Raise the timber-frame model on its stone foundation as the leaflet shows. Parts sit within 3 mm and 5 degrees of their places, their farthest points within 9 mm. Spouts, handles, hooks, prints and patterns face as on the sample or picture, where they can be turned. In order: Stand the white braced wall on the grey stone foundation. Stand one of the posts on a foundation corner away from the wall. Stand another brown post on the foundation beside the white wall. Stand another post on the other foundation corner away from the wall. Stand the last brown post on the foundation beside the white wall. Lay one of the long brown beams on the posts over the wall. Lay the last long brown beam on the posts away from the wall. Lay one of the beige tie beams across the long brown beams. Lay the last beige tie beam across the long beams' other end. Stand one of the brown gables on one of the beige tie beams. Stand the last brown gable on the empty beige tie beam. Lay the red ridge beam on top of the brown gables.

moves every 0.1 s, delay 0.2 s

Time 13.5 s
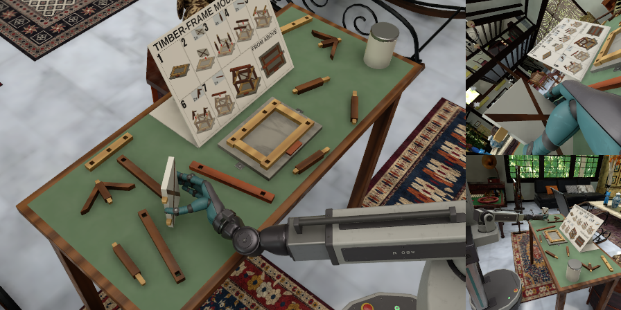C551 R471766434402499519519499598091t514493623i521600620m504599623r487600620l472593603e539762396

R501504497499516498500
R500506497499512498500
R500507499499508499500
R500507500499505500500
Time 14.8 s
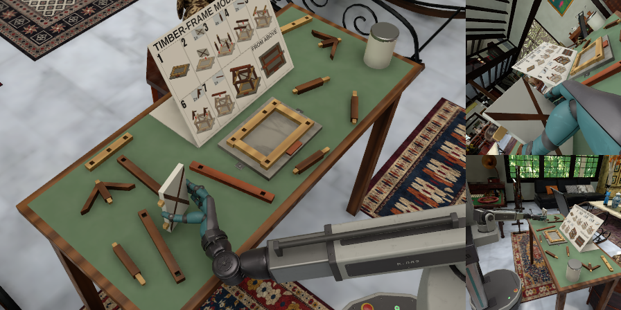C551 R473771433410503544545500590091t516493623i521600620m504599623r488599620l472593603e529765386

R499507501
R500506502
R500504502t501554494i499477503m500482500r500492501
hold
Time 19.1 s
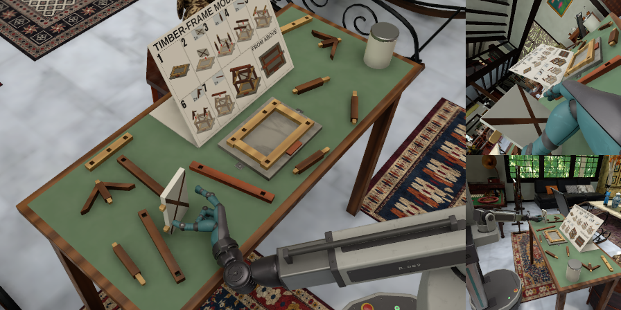C551 R479774430410501544544500590093t515490622i523603619m506605623r491532580l480534577e535769383

R501498507497492496500t500511500i500491503m500490500
R501498509497489494500t500511500i500492502m500489500
R501498510497486493500t500511500i500493502m500489500
R501498512496484492500t500511500i500492501m500489500
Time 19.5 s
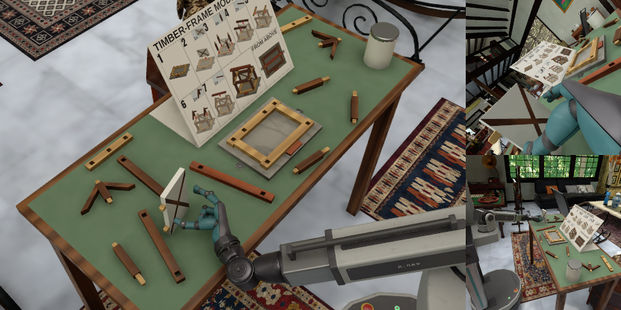C551 R479774431407505537538500593083t515499622i523596621m506597623r491531578l481532571e540766387

R501497513496483492500t500510500i501491501m500489500
R501497513497483492500t500507500i500490501m500489500
R501497513497482493500t500506500m500495500
R501498513498482494500t499505500i500495500m500495500
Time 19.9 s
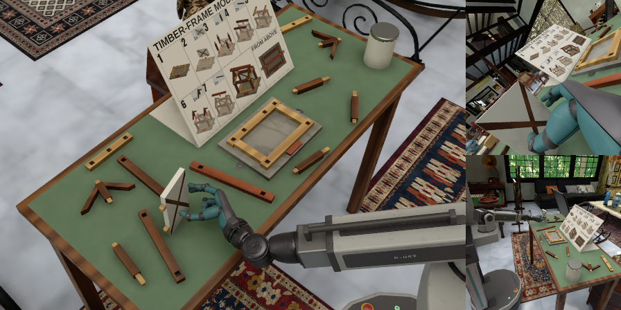C551 R479773435403517515516502599058t515511622i524586623m506584623r491531578l481532571e549759398

R501498514498482494500t499505500i500498500
R500498514499482495500t500499500
R499497514499481496500t500499500i500498500
R500499514499481496500t500501500i500498500
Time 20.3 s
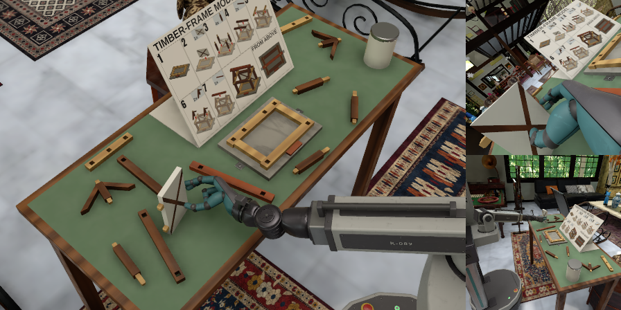C551 R479773439404525490491505599046t515518622i524580623m506577623r491531578l481532571e555755412

R500499514500481496500
R499498514501481498500i500498500
R499498514501481499500
R499498513501481499500
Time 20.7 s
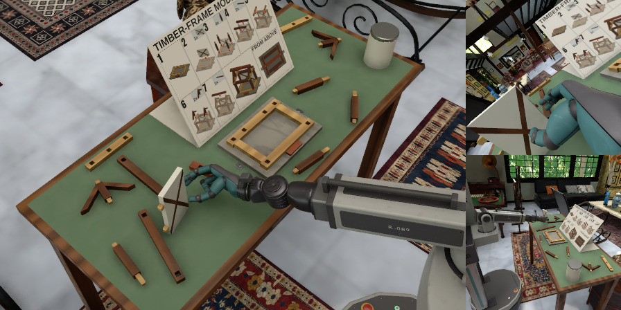C551 R480772443412531464464506593045t515518622i523579623m506577623r491531578l481532571e557752428

R499499512501481499500i500499500
R498499512501481500500
R498498512501481501500
R498498512501481502500
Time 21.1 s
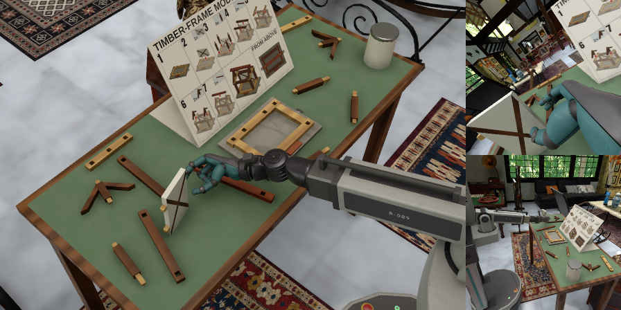C551 R480771447425532443441505580044t515518622i523577623m506577623r491531578l481532571e555752444

R498499511501481502500
R498499510501481502500
R498499509501483502500
R499499508500486502500
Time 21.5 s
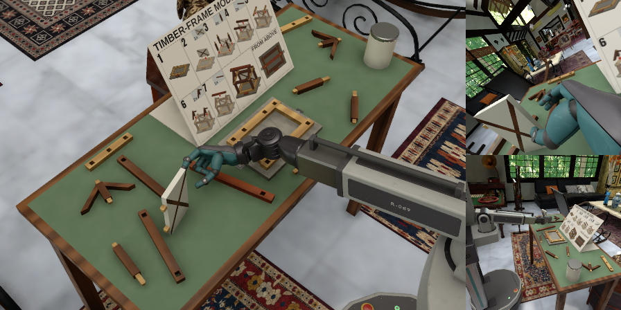C551 R480771451442532425421502561043t515519622i523577623m506577623r491531578l481532571e550753460

R499500506500489501500
R499500504500493501500
hold
R500500501500499500500
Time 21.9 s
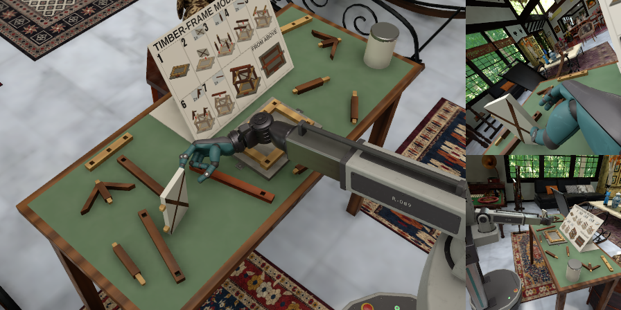C551 R480770453457531415411500546043t515519622i523577623m506577623r491531578l481532571e545753469

hold
hold
hold
hold
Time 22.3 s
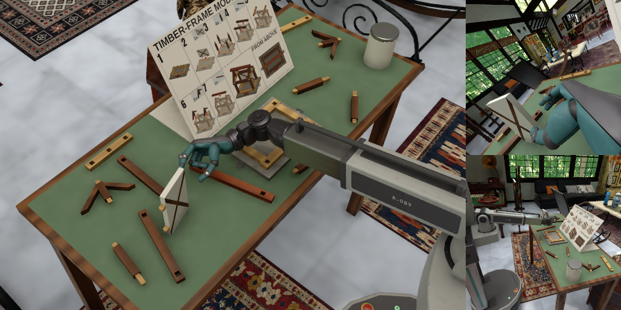C551 R480770454458531415410500544043t515519622i523577623m506577623r491531578l481532571e545753469

hold
hold
R499500500
hold
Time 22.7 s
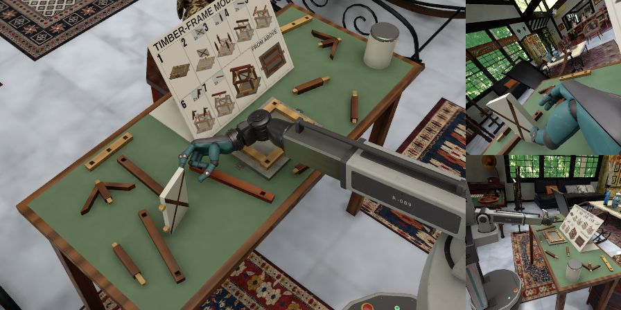C551 R480770454458531415410500544043t515519622i523577623m506577623r491531578l481532571e545753469

hold
hold
hold
R497502495t500502500i500495500m500497500
